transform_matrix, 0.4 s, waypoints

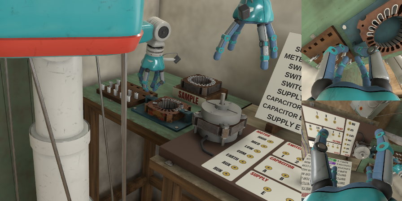R 419 -6 322, 0 0 -100, 0 100 0, 126, tips 0 -73 123, 72 0 123, 0 72 123, -72 0 123. L 335 441 74, -4 9 -99, 71 -70 -9, 25, tips 0 19 123, 20 0 123, 0 -20 123, -19 0 124. Base. Camera -24 -689 534, 28 87 -40, 96 -28 6
right matrix: -1.000 0.002 -0.002 0.419 0.002 1.000 0.000 -0.006 0.002 0.000 -1.000 0.322; gripper: 0.126; thumb: 0.000 -0.073 0.123; index: 0.072 0.000 0.123; middle: 0.000 0.072 0.123; ring: -0.072 0.000 0.123
left matrix: 0.706 0.707 -0.040 0.335 0.707 -0.701 0.092 0.441 0.037 -0.093 -0.995 0.074; gripper: 0.025; thumb: 0.000 0.019 0.123; index: 0.020 0.000 0.123; middle: 0.000 -0.020 0.123; ring: -0.019 0.000 0.124
base: 0.000 0.000 0.000

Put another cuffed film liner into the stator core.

right matrix: -1.000 0.002 -0.003 0.419 0.002 1.000 0.000 -0.006 0.003 0.000 -1.000 0.322
left matrix: 0.863 0.498 -0.088 0.281 0.505 -0.843 0.184 0.580 0.017 -0.203 -0.979 0.066; gripper: 0.022; thumb: 0.000 0.017 0.123; index: 0.017 0.000 0.123; middle: 0.000 -0.017 0.123; ring: -0.017 0.000 0.123
